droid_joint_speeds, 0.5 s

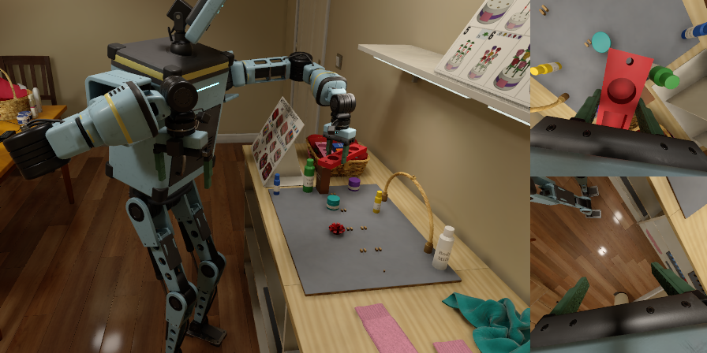R joints 97 82 -62 132 -75 107 -47, 297 -364 1140, 0 0 -100, 99 17 0, 110. L joints 111 49 -111 94 95 -76 115, 496 301 988, 0 -1 -100, -95 31 0, 57. Torso joints 499. Base. Camera 831 -1059 1576, -38 82 -44, 90 43 3

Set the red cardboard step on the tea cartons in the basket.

[0.00, 0.00, 0.00, 0.00, 0.00, 0.00, 0.00, 0.00, 0.03, 0.42, -0.05, -0.23, 0.00, -0.03, 0.15, 0.52, 0.001, 0.000, 0.000, 0.000]
